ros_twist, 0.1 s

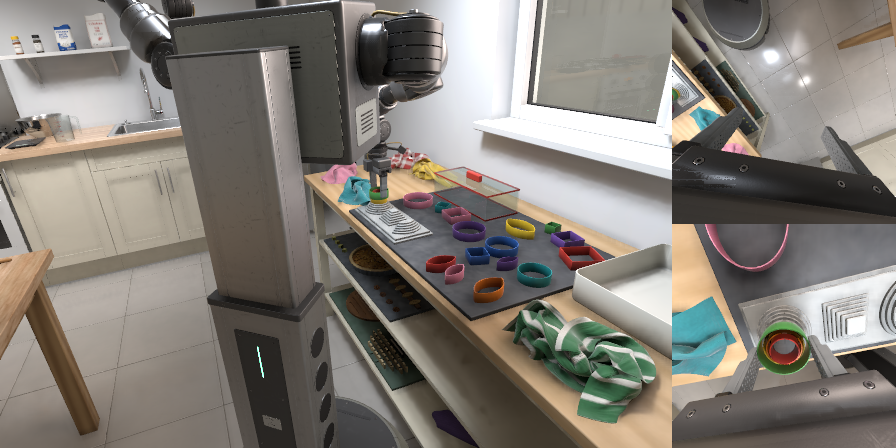R 569 -22 96, 0 0 -100, -73 -68 0, 66. L 380 507 499, 0 0 -100, 0 100 0, 110. Base. Camera -730 -452 589, 83 38 -40, 39 -92 -8

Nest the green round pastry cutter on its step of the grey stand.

right_twist: {linear: {x: 0.000, y: 0.001, z: -0.055}, angular: {x: 0.00, y: 0.00, z: 0.00}}
right_gripper: {position: 0.060}
left_twist: {linear: {x: 0.000, y: 0.000, z: 0.000}, angular: {x: 0.00, y: 0.00, z: 0.00}}
left_gripper: {position: 0.110}
cmd_vel: {linear: {x: 0.000, y: 0.000}, angular: {z: 0.00}}
